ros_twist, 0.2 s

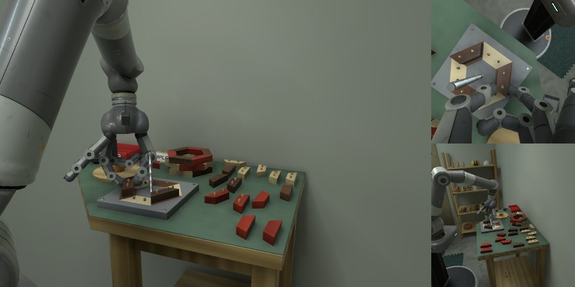R 448 194 49, -16 -21 -97, -79 62 0, 18, tips 0 -24 176, 30 126 155, 0 17 177, -30 -25 119. Camera -17 -446 336, 76 60 -25, 62 -78 1

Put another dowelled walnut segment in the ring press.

twist: {linear: {x: 0.002, y: -0.004, z: -0.017}, angular: {x: 0.00, y: 0.00, z: 0.00}}
gripper: {position: 0.003}
thumb: {thumb_x: 0.000, thumb_y: 0.000, thumb_z: 0.000}
index: {index_x: 0.000, index_y: 0.000, index_z: 0.000}
middle: {middle_x: 0.000, middle_y: 0.000, middle_z: 0.000}
ring: {ring_x: 0.000, ring_y: 0.000, ring_z: 0.000}
